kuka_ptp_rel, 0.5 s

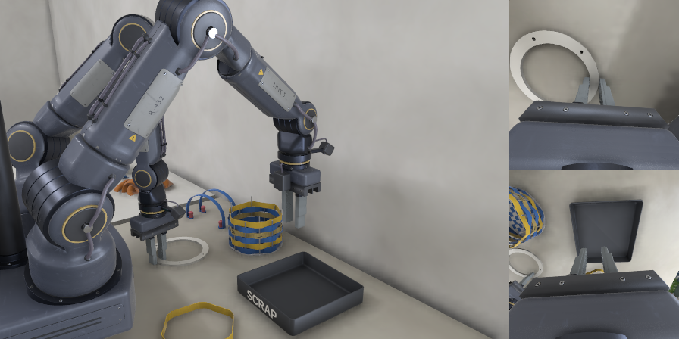R joints -11 37 -7 92 -20 54 10, 506 -181 171, 0 0 -100, 12 -99 0, 27. L joints -39 56 -22 133 -21 1 -26, 285 97 13, 0 1 -100, -95 -31 0, 18. Torso joints 561. Base. Camera -23 -924 576, 48 82 -31, 86 -51 -1

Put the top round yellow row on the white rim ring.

L: PTP_REL {A1 -0.41, A2 -4.72, A3 0.58, A4 0.31, A5 -0.19, A6 4.47, A7 -0.28}
L: GRIP(26.6)
